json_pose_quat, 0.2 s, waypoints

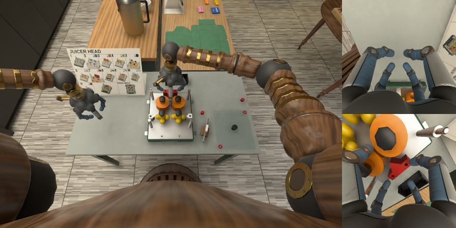R 644 6 118, -1 1 -100, 100 1 -1, 130, tips 0 -98 179, 52 0 179, 0 52 179, -52 0 179. L 477 420 129, 0 0 -100, 71 70 0, 42, tips 0 31 178, 31 0 179, 0 -31 179, -31 0 179. Base. Head 0 64. Camera 99 3 891, 44 0 -90, 0 -100 0
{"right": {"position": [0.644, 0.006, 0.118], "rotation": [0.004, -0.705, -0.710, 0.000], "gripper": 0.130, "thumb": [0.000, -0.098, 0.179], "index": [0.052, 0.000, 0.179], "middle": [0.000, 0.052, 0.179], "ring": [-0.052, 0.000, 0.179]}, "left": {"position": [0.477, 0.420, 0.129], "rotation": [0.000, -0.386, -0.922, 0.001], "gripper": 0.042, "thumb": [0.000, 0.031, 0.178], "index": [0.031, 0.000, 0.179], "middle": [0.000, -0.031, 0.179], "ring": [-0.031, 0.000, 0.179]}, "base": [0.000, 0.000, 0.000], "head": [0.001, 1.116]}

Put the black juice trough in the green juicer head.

{"right": {"position": [0.672, -0.001, 0.148], "rotation": [0.004, -0.747, -0.665, 0.000], "gripper": 0.105, "thumb": [0.000, -0.081, 0.179], "index": [0.040, 0.000, 0.179], "middle": [0.000, 0.040, 0.179], "ring": [-0.040, 0.000, 0.179]}, "left": {"rotation": [0.000, -0.386, -0.922, 0.000], "thumb": [0.000, 0.030, 0.178], "index": [0.030, 0.000, 0.179]}}
